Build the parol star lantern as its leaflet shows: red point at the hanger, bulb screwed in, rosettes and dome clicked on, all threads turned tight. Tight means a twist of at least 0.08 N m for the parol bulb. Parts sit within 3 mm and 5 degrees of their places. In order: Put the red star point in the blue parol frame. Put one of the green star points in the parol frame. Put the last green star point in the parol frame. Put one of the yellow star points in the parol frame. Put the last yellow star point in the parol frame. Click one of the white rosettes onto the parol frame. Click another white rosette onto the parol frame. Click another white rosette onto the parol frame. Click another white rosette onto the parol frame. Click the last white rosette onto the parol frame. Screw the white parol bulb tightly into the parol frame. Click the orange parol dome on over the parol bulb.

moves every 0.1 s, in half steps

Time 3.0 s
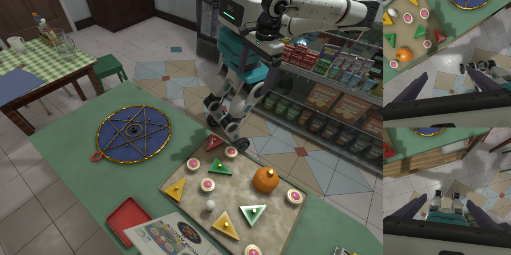C551 R521607493500600500456500590128e486553559 L560615400500600500456500590128e633561413

hold
B503500502
B513500506
B525500511
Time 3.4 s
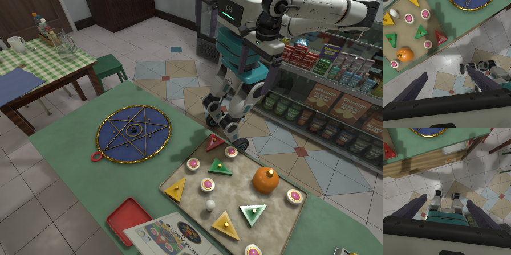C551 R518607491500600500455500589128e484553557 L559615398499600500454500589128e632561412

B537501516
B547501520
B554501524
B559501527
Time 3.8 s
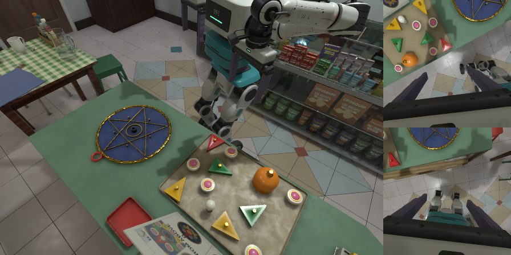C551 R502607477500600500449500586128e465553542 L548615386500600500449500586128e622561406

B562502528
L502500499 B563502527
B560501526
B555501525
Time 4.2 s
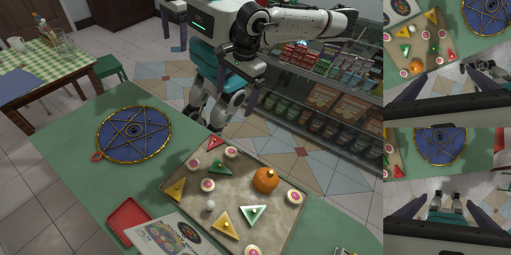C551 R483607456500600500442500581128e441553518 L537615371500600500442500581128e609562396

L501500502 B547501522
B538501517
B528500512
L501498502 B516500507
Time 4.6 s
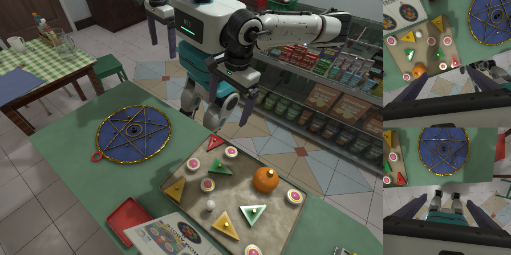C551 R473607444500600500438500578128e426553502 L531616361500600500438500578128e600562389

B505500499
B499500485
B499500467
L496500501 B500500454
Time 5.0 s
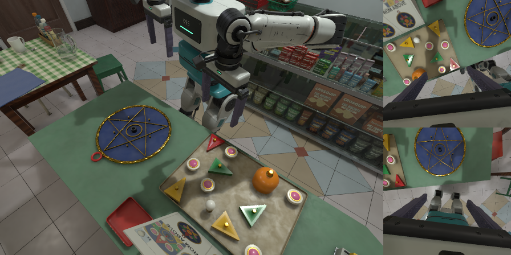C551 R470607448500600500443500582128e426553506 L522615361500600500443500582128e594561385

B500500452
R498500501 B500500460
B501500476
R502500499
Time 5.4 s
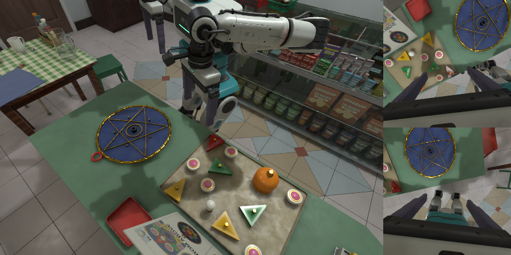C551 R464607454500600500452500588128e427553518 L507615363500600500452500588128e580561378

L501500497
hold
hold
hold
L500502500
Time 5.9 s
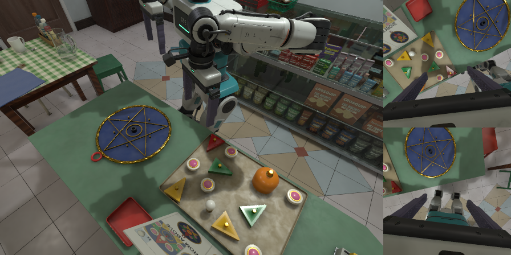C551 R465607454500600500452500588128e427553518 L508615362500600500452500587128e580561378

hold
hold
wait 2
L505500497
L511502492
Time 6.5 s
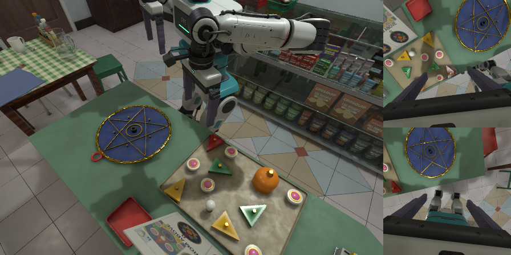C551 R465607454500600500452500588128e427553518 L509615362500600500452500587128e581562378

L517506489e514512501
L522508486498500501500e518514504
L526510481e523522504
L531512481500502500500e522526502
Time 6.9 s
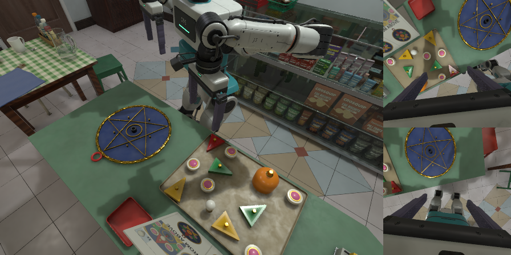C551 R465607454500600500452500588128e427553518 L513617359499600499452500588128e585566379

L532516480500504500500e523532501
L529520482500506500500e522536499
L525524484500506500500e517538498
L522526486500508500500e514540497
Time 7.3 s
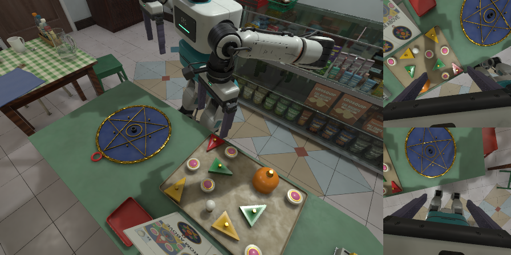C551 R465607454500600500452500588128e427553518 L520621355498600500455499589128e590574379

L519526489502510499500e509538495
L513524491501512497500e502536492
L507522492499512498500e500536491
L503520494499512498500e497534490
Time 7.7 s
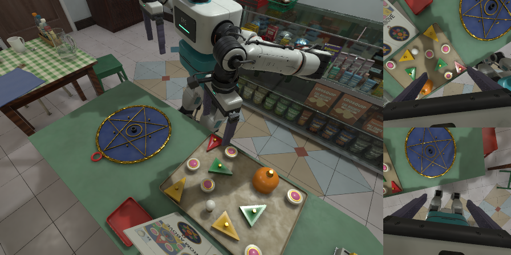C551 R465607454500600500452500588128e427553518 L522627353498600501463499593128e591582377

L503516496499512498500e495528491
L498512496499510498500e493518492
L498510496499508498500e494514494
L499508498499506498500e495510496
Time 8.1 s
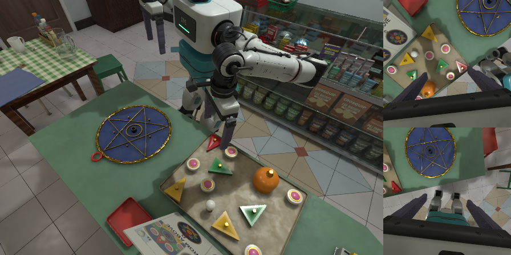C551 R465607454500600500452500588128e427553518 L523630352499600500471500596128e590586376

Le495508496
hold
hold
hold
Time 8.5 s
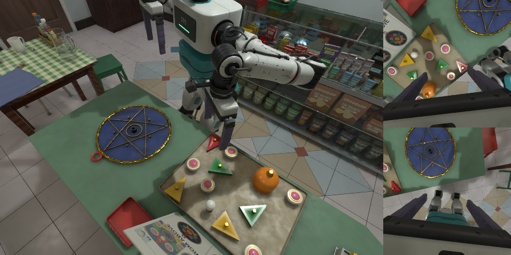C551 R465607454500600500452500588128e427553518 L522630352500600500472500596128e589588375

hold
R484500520500502500500 L504524516500500500460
R466500541500506500500 L508550532500500500460
R451500561500508500500 L512568548500500500460
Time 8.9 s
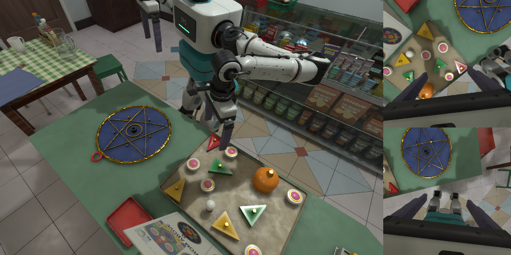C551 R460607460500600500454500589128e424554523 L524638356500600500472500596128e593586378

R443500572500510500500 L514580556
R442500577500512500500e475516589 L516586559
R440500578502512499500e483516589 L516586559
R441498575503510501500e488520582 L515584558500500500460
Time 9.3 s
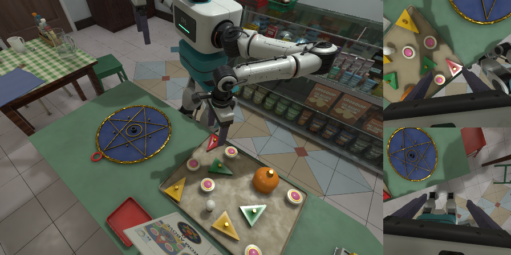C551 R446607477500600499462501593128e419558542 L527657370500600500472500596083e600581385

R446500568503510501500e492522577 L514580554500500500460
R456500553502508499500e499516560 L509566538501500502460
R470500537500504500500e503506544 L504548520501500502479
R485500519501502502500e505496522 L504524507
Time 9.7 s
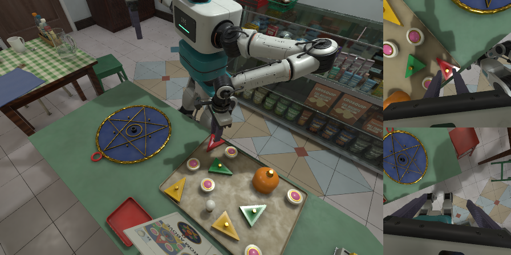C551 R438607488500600499467501594128e418562557 L529670377500600500472500596034e600580386

L501506502
hold
hold
hold
hold
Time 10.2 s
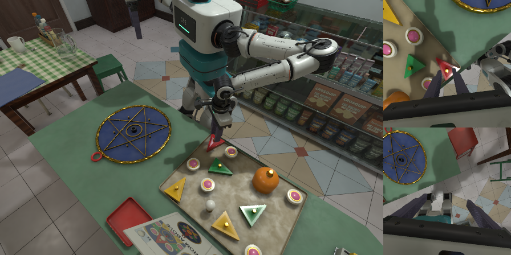C551 R438607488500600500467500594128e418561557 L529670377500600500472500596034e600580386

L499516498
L501530497
L502530499
L500522500
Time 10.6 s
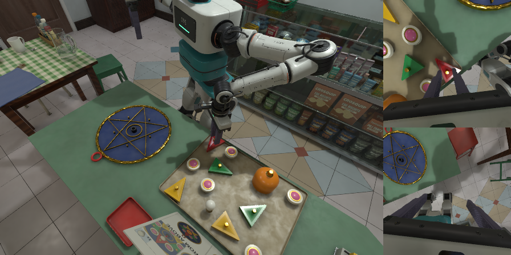C551 R438607488500600500467500594128e418561557 L529675377500600500472500596034e599580384

L500514500
L500508500
hold
hold
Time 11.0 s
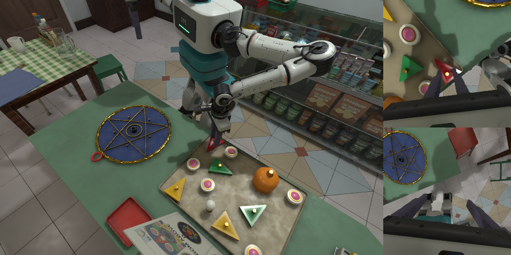C551 R438607488500600500467500594128e418561557 L529677376500600500472500596034e598580383

L500500500500500500466
hold
hold
hold
hold
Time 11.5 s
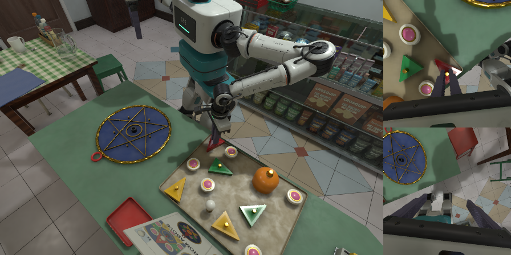C551 R438607488500600500467500594128e418561557 L529677376500600500472500596012e598580383

hold
L500496500
L500474500
L497448499
L479432500
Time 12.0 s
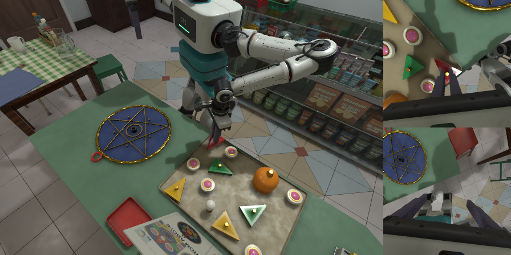C551 R438607488500600500467500594128e418561557 L529671376500600500472500596012e599579385

L455430502502502499500
L428452502
L406478503500502500500
L397496504500504500500
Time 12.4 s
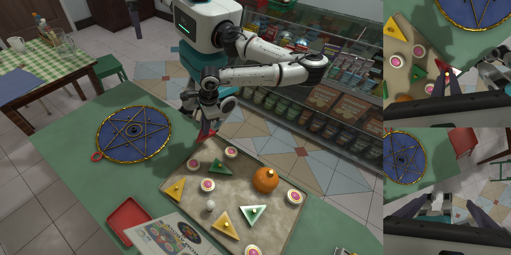C551 R438607488500600500467500594128e418561557 L514661377500600500473500596012e589588375

L394500503
L394500503500502500500
L396500502498504501500e388554465
L397500504
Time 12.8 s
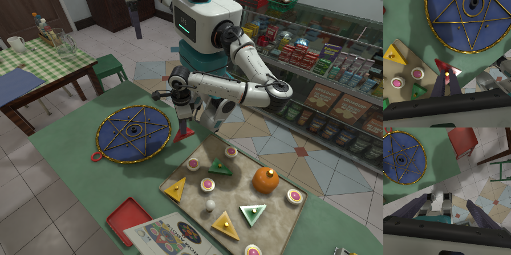C551 R438607488500600500467500594128e418561557 L491661377501600501476500597012e564602364

L397500504498502501500
L397502504498502501500
L396500502499504503500
L396500502
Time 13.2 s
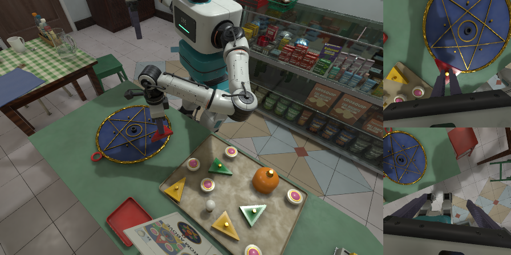C551 R438607488500600500467500594128e418561557 L468661378501600500478500597012e539609363

L397500504499502503500
L397500504498504501500
L396500502e404492529
L395502500499502503500e412488534
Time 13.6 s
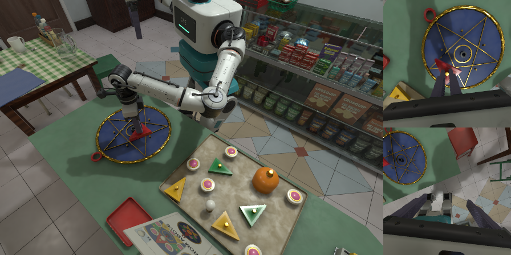C551 R438607488500600500467500594128e418561557 L445661379502600501480500598012e517610368

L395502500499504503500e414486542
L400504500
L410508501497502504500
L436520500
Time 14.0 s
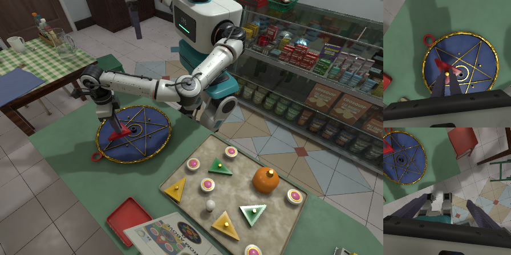C551 R438607488500600500467500594128e418561557 L423662380502600501482499598012e497606379

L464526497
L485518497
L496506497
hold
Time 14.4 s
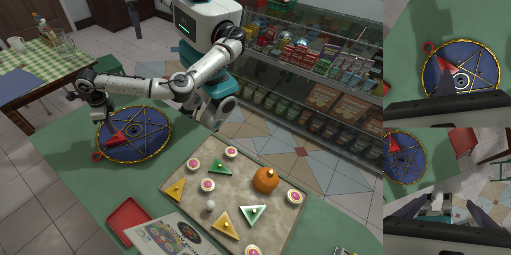C551 R438607488500600500467500594128e418561557 L419665379500600500482500598000e493607383

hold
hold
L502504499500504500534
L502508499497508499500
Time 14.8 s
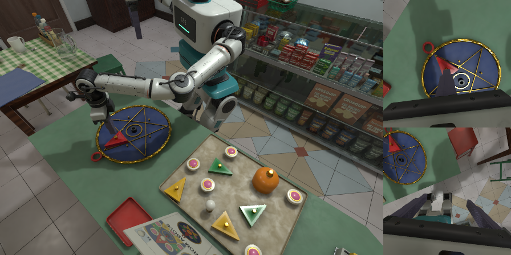C551 R438607488500600500467500594128e418561557 L419666379500600500483500599000e493607382

L503510496497510499500
L503508496497510499500
hold
hold
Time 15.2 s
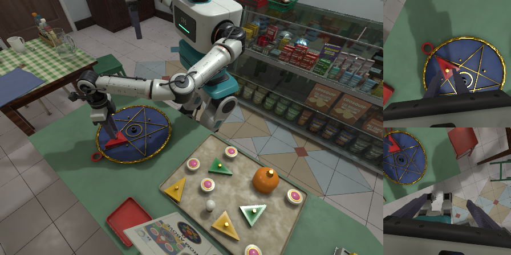C551 R438607488500600500467500594128e418561557 L419667379501600498489502599034e494608382

hold
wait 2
L498516501
L498532501
L501534502
